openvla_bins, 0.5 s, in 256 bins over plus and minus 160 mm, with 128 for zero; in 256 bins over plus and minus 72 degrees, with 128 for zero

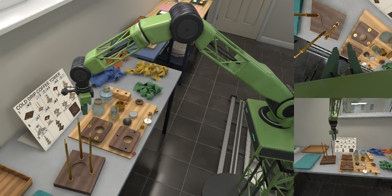R -300 68 1243, -10 77 63, -41 -61 68, 23. Base. Camera 1189, 10 -77 -63

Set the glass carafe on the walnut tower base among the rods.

156 107 234 130 108 113 169 128 128 128
